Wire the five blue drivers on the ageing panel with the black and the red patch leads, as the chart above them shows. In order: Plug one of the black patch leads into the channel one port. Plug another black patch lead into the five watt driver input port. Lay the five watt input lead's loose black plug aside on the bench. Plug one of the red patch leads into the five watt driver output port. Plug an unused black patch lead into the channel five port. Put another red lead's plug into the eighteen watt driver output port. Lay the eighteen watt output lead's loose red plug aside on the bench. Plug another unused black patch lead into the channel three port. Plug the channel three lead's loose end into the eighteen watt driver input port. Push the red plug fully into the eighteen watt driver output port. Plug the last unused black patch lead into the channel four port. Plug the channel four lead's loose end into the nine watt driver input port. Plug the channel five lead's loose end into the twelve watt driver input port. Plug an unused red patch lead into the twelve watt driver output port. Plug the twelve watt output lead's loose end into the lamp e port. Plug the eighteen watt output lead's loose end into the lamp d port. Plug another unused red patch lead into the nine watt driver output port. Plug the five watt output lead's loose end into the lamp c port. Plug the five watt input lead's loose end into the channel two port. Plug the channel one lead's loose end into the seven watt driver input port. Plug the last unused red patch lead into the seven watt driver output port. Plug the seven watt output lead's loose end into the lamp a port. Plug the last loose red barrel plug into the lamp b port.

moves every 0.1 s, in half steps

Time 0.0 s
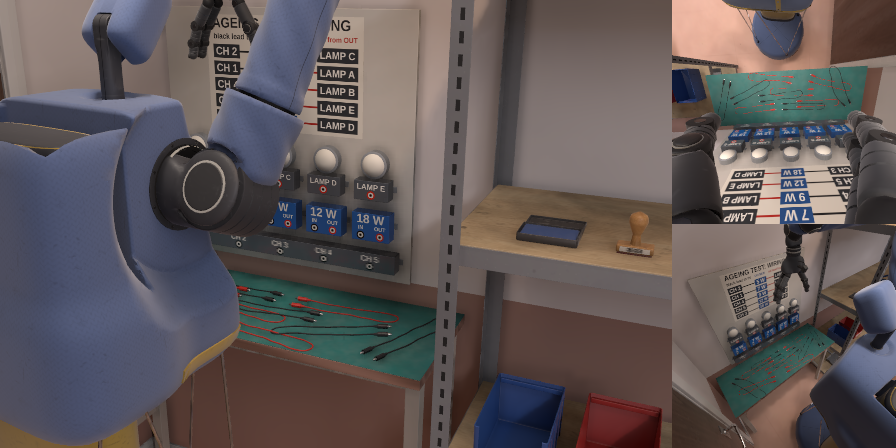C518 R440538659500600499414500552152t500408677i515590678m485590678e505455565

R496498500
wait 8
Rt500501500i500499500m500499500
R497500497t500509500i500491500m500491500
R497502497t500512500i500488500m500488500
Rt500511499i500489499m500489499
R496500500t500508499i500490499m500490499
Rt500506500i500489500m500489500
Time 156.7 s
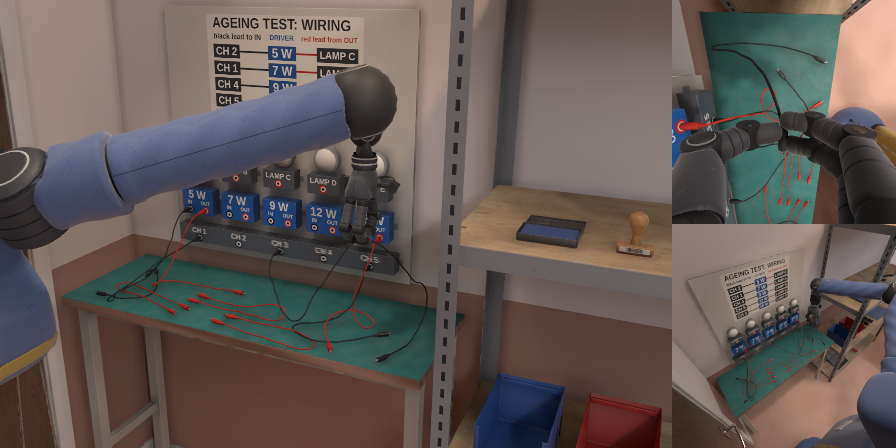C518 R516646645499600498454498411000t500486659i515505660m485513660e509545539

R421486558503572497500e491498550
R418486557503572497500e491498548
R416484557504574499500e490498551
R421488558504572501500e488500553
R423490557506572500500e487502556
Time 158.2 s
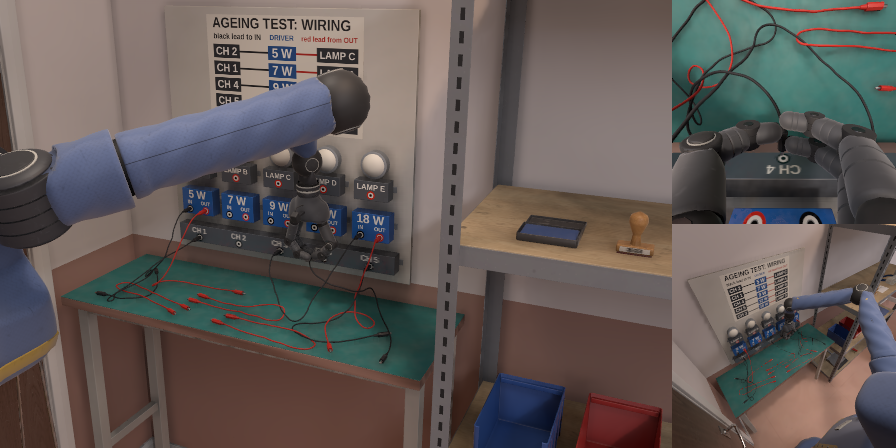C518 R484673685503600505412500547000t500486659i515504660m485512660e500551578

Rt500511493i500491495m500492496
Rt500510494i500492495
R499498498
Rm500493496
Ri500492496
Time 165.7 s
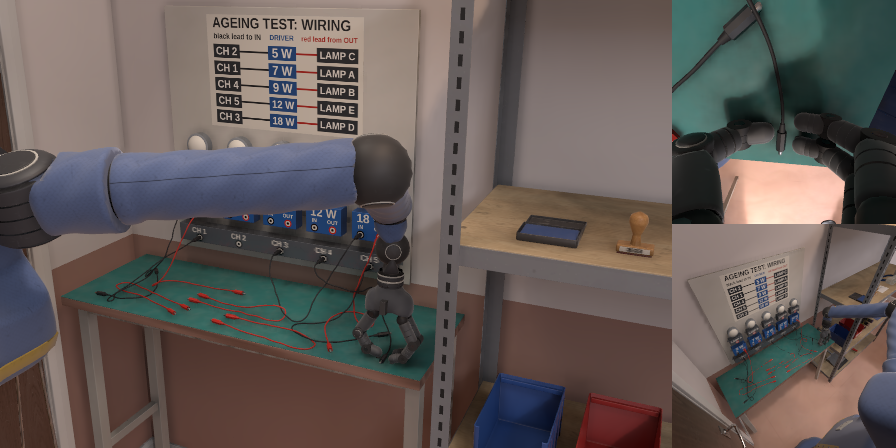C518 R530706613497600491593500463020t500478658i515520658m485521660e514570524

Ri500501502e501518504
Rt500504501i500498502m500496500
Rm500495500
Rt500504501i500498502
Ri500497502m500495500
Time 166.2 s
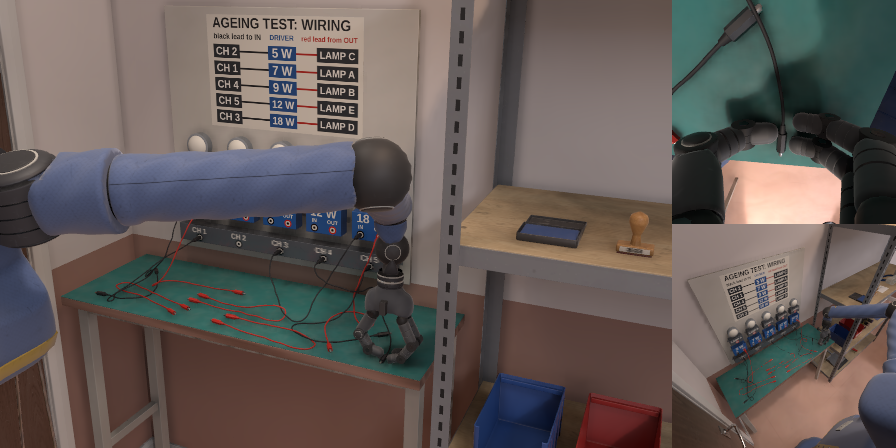C518 R530706613497600492593500463013t500482658i515519658m485517660e514572523

Rt500502501m500495500
Rt500502501m500495500
Rt500503501i500497502m500495500
Rt500498501m500501500
Ri500497502
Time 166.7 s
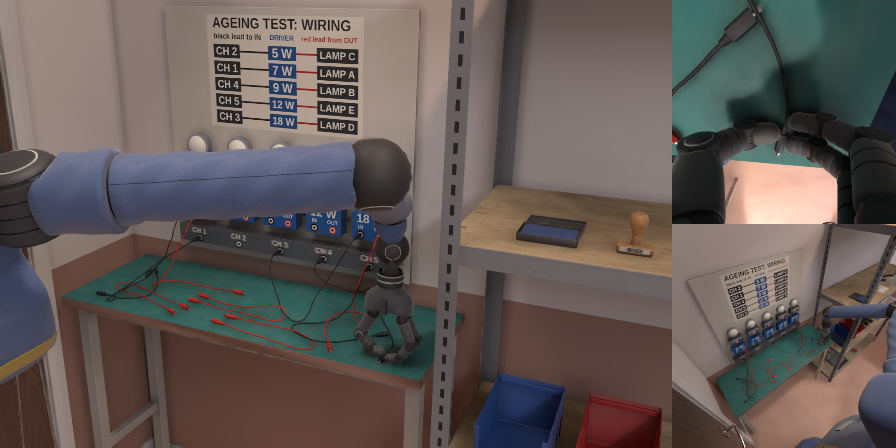C518 R530706613497600492593500463007t500484658i515515658m485513660e514572523

Ri500497502
Ri500497502
hold
Ri500497502
hold
Ri500497502
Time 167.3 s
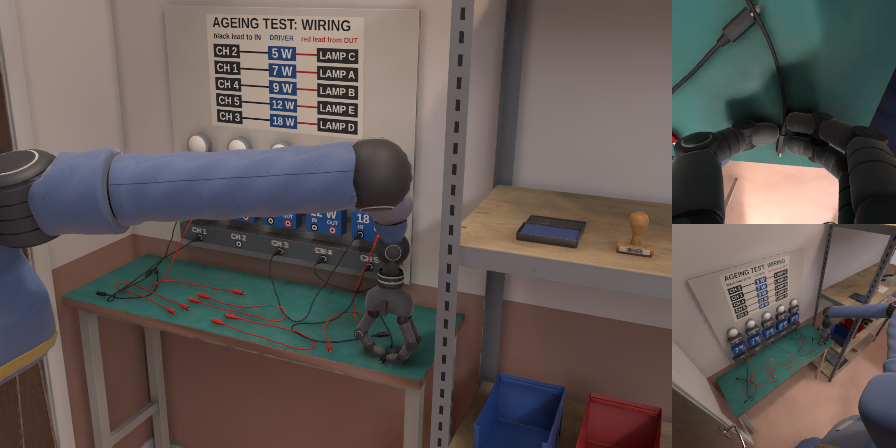C518 R530706613497600492593500463007t500483658i515511658m485514660e515572523

Ri500497502
hold
Ri500497502
hold
Ri500497502
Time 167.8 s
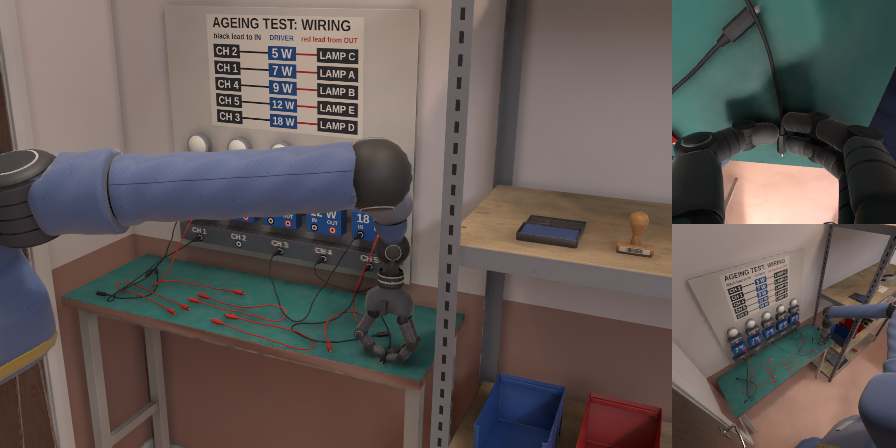C518 R530706613497600492593500463006t500483658i515508658m485514660e514572523

Ri500497502
hold
Ri500497502
Ri500497502
Rt500501501i500502502
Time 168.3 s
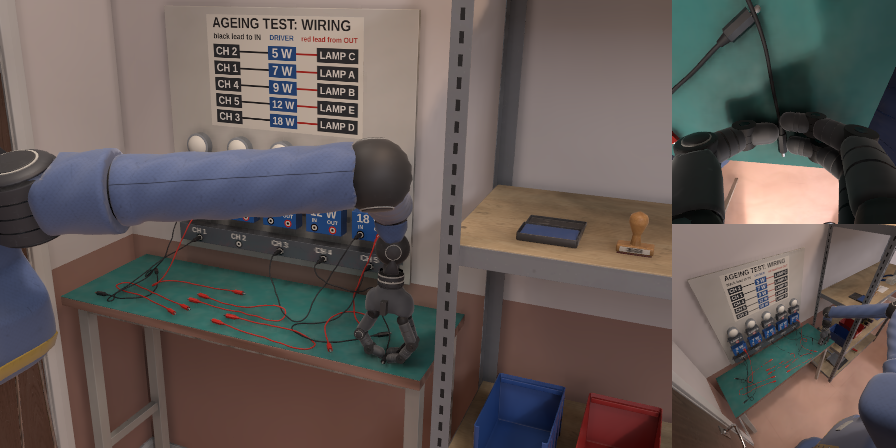C518 R530706613497600492593500463004t500483658i515505658m485514660e514572523

Rt500505499i500499500m500496498
Rt500509496i500496498m500492496
Rt500511494i500493497m500490495
Rt500510495m500490495
R495494497i500493497
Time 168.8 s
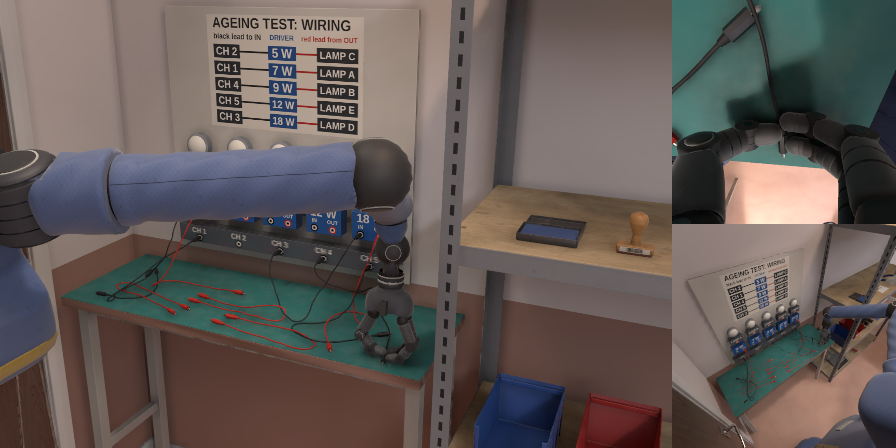C518 R530706613497600492593500463000t500486657i515505657m485513659e514572523

R495482495
R497460497i500493498m500491496
R498444499t500507497i500495498m500493497
R496452499i500494498m500492497
R496468499t500509496i500493497m500491496
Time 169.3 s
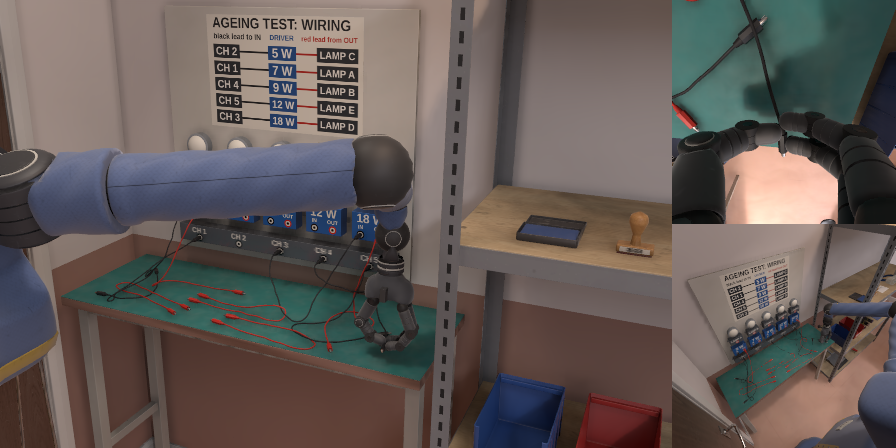C518 R530697612497600492593500463000t500486658i515504659m485513660e514569519

R498484501i500494497
Rt500508496
hold
hold
hold
hold
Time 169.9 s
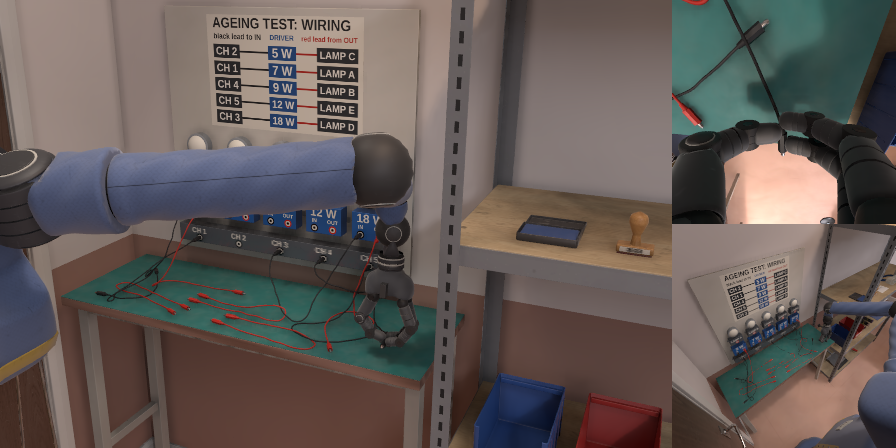C518 R530695613497600492593500463000t500486658i515504659m485512660e514569519

R498478499500504500500
R496452499499510498500
R492420502499528496500e497478490
R488398508501550496500t500509495i500494496e496472493
R471404523501564496500t500510494i500493496m500490495e497474503
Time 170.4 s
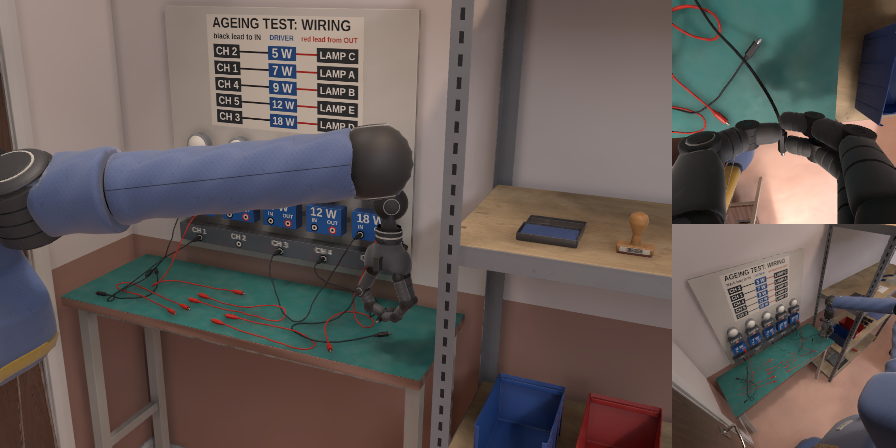C518 R528677614498600494579498439000t500486658i515504659m485512660e514565516

R453418540500572494500t500512493i500491495m500489495
R437436557500574494500
R429450564501574496500
R425456565501572498500e496478557
R425456565501572498500m500488494e494474558
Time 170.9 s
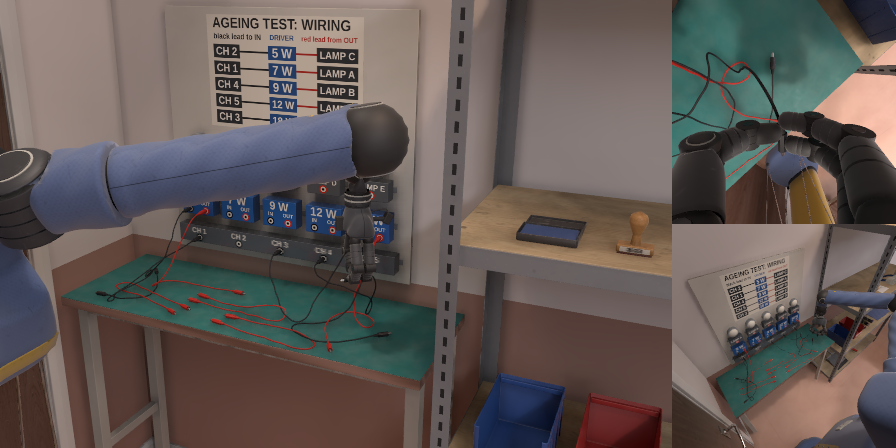C518 R510662631499600496520496402000t500486658i515503659m485512661e513558526

R425456565501570498500e489464563
R424460563501570498500e487458562
R425458565503570497500e486466560
R426456567504570499500e486476560
R425458565504570499500e485478563
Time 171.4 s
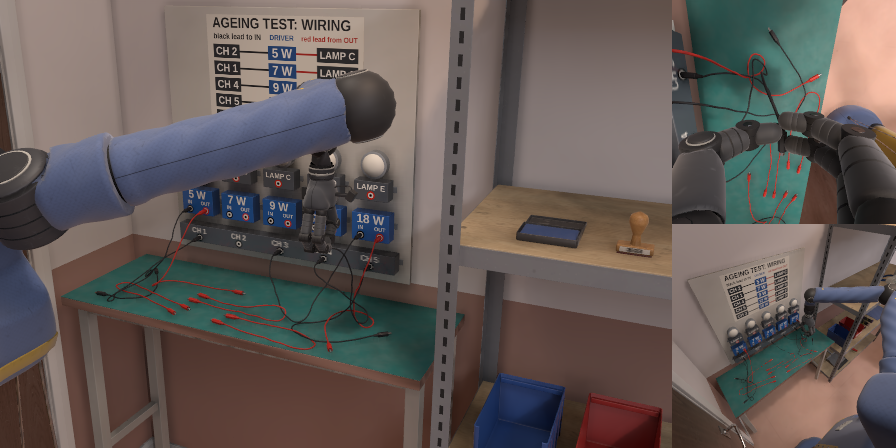C518 R491651649500600498455499411000t500486659i515503660m485512661e509548543

R423458566504572499500e476458567
R422456568504574499500e472456568
R424454568504572499500e475474565
R424456568504572501500e474482568
R425458565504572501500e469472565
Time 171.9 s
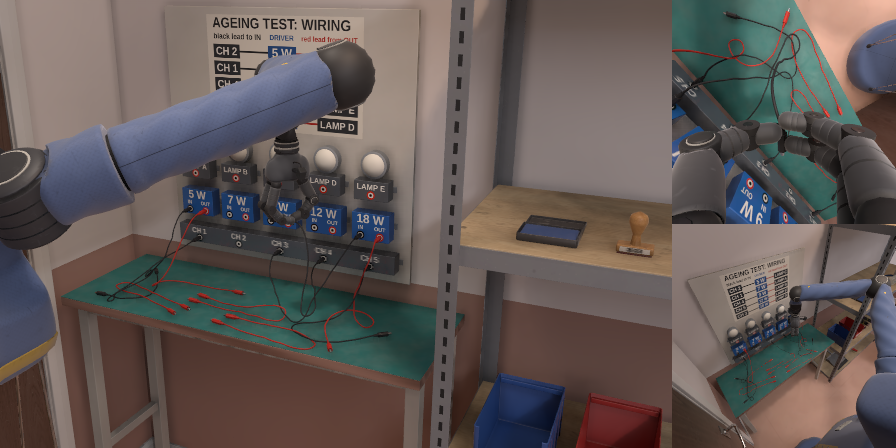C518 R472641667502600501411502455000t500486659i515503660m485512661e501538563

R422456568506574500500e459456568
R420454571506576500500e457462568
R420456571505576503500e449458571
R422462570505574503500e444456568
R434482569507566502500e445462563
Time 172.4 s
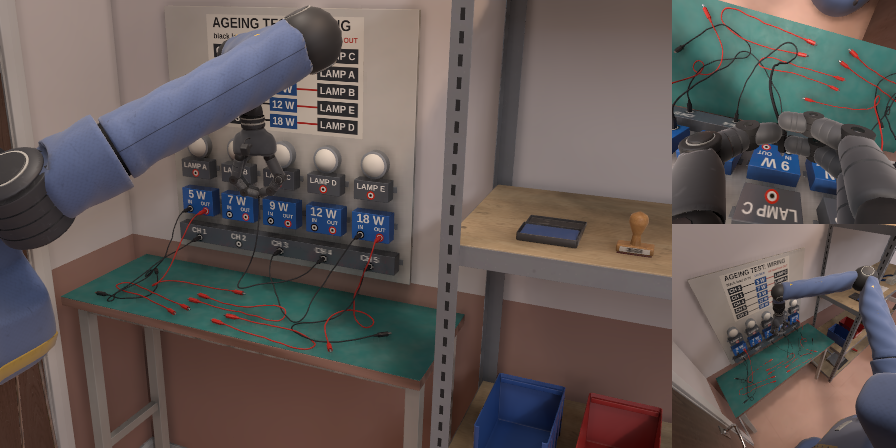C518 R449630689503600504405502531000t500486659i515503659m485512661e487524583

R455518561505548503500e462490557
R481550549504530501500e483526551
R503578539e498550544
R513590532502502501500e504558536
R515590529e505560534
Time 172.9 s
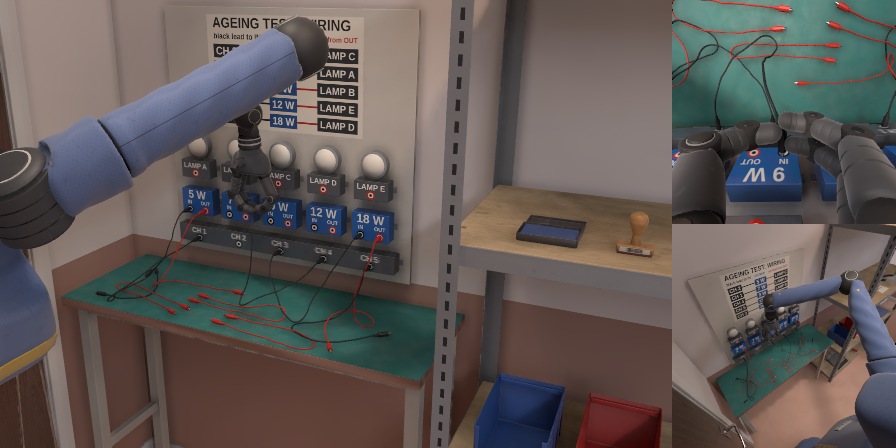C518 R447649702503600505413500549000t500486659i515503659m485512661e481529597

R510572522e504550528
R506548515
R504526505
R500508500t500511494i500492496m500490495
Rt500509495i500494497m500491496
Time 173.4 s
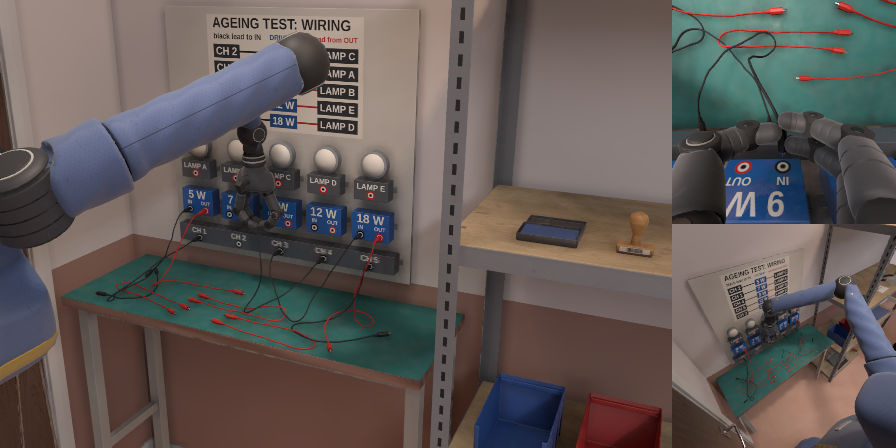C518 R448658705503600506413500549000t500486659i515503660m485512661e481537602

hold
hold
R499498502
R502496508
R503496512
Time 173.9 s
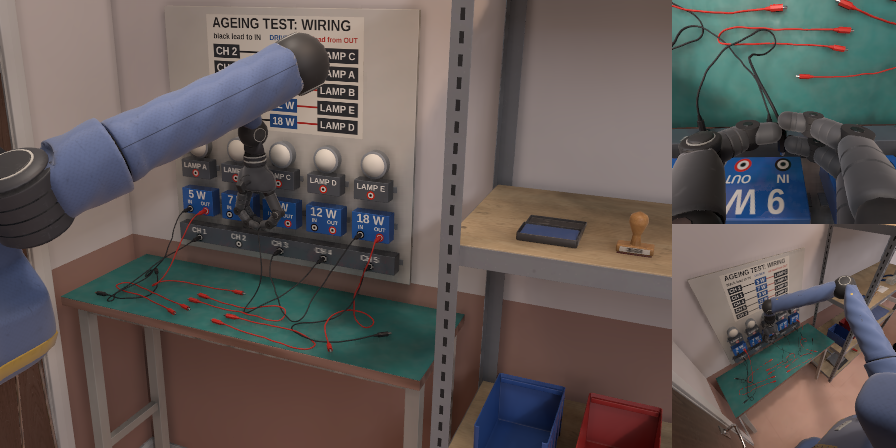C518 R449658706503600506413500549000t500486659i515503660m485512661e481537602

R504496513501502498500
R503496512
R503494510
R503496512
R501496512
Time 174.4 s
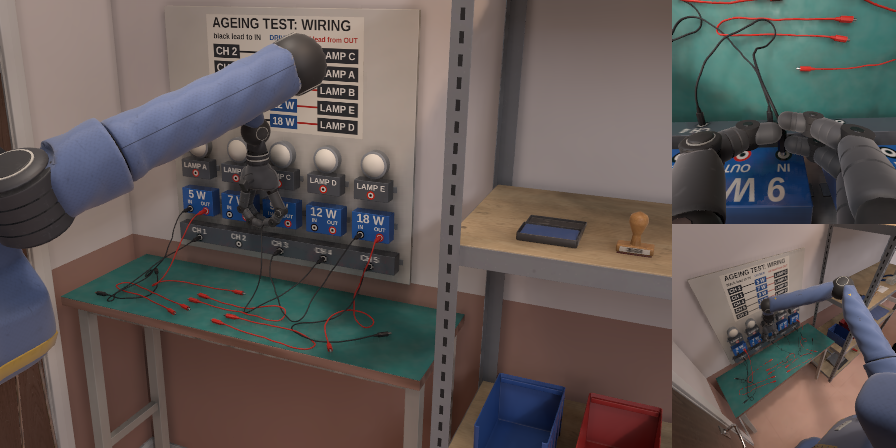C518 R451658710504600506413500549000t500486659i515503660m485512661e480537604

R501496512
R504496513t500511494i500493496m500490494
R506496515t500512493i500492495m500489494
R506496513t500513492i500491495m500488493
R503498510
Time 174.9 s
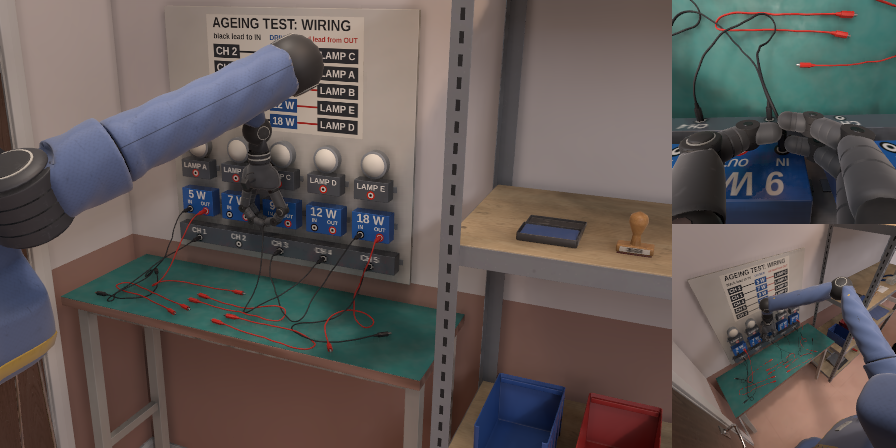C518 R452658711504600506413500549000t500486659i515503660m485512661e478538606

hold
hold
R501496504t500511493i500494496m500490494
R501496502t500503496i500504498m500498496
Rt500494499i500516500m500507498
R499496502t500490501m500510499
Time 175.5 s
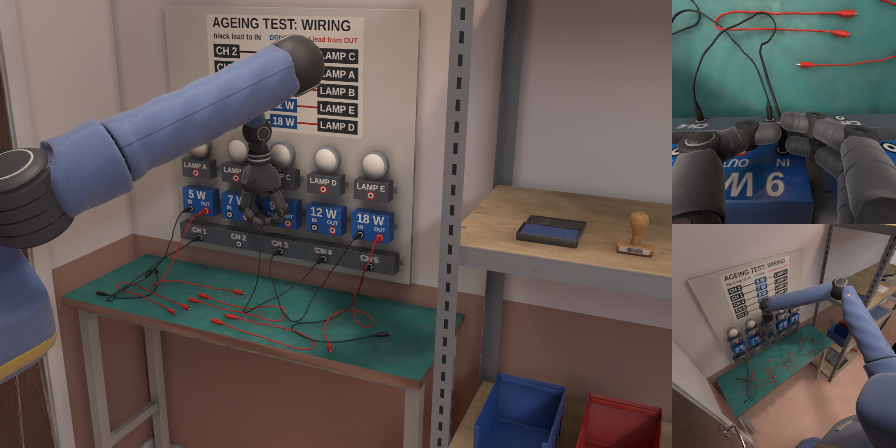C518 R452658711504600507413500549003t500485658i515508659m485513660e479538606

Rt500489502i500517501m500511500
R496492499t500494500i500509501m500510501
R493484498m500508501
R491474492498502501500t500501499i500501500m500506500e496488499
R487462475498506501500m500504500e502480485
